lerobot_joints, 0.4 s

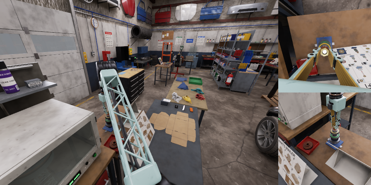R joints 43 62 64 0 54 152, 767 -676 247, 0 0 -100, -25 -97 0, 35. Torso joints 287. Camera 16 126 989, 36 -83 -43, -92 -40 0
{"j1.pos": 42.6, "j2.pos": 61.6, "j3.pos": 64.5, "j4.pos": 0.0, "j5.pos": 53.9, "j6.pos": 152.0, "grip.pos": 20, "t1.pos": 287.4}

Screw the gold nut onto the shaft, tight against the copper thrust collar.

{"j1.pos": 42.6, "j2.pos": 61.6, "j3.pos": 64.4, "j4.pos": 0.0, "j5.pos": 53.9, "j6.pos": 167.7, "grip.pos": 28, "t1.pos": 287.4}
